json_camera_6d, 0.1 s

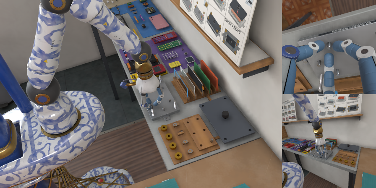R 41 38 1143, 16 73 67, 48 -65 59, 16, tips 0 -17 147, 13 8 146, -13 8 146. Base. Camera 1695, -17 -72 -68
{"arm": {"position": [0.041, 0.038, 1.143], "rotation": [-0.863, -0.221, 0.454, 0.478, -0.650, 0.591], "gripper": 0.016, "thumb": [0.000, -0.017, 0.147], "index": [0.013, 0.008, 0.146], "middle": [-0.013, 0.008, 0.146]}, "base": [0.000, 0.000, 0.000]}

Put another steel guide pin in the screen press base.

{"arm": {"position": [0.048, 0.024, 1.113], "rotation": [-0.859, -0.227, 0.459, 0.485, -0.648, 0.587], "gripper": 0.016, "thumb": [0.000, -0.016, 0.146], "index": [0.014, 0.008, 0.146], "middle": [-0.014, 0.008, 0.146]}, "base": [0.000, 0.000, 0.000]}
